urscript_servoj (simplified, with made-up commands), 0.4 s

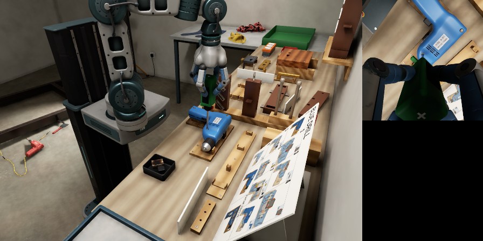R joints 30 -76 -9 112 -2 77 44, 392 124 241, -1 0 -100, 100 8 -1, 34, tips 0 -27 156, 26 0 156, 0 26 157, -27 0 156. Torso joints 575. Base. Camera 802 -539 624, -53 65 -55, 79 61 -3
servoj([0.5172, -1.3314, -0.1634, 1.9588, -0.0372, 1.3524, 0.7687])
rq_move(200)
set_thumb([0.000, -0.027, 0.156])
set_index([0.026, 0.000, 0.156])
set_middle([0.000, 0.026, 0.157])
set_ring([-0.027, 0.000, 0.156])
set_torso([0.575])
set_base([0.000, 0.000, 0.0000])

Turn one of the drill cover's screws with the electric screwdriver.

servoj([0.5114, -1.3196, -0.1700, 1.9226, -0.0533, 1.3915, 0.7534])
rq_move(224)
set_thumb([0.000, 0.011, 0.131])
set_index([-0.025, 0.000, 0.111])
set_middle([0.000, -0.028, 0.109])
set_ring([0.026, 0.000, 0.110])
set_base([0.000, 0.000, -0.0004])
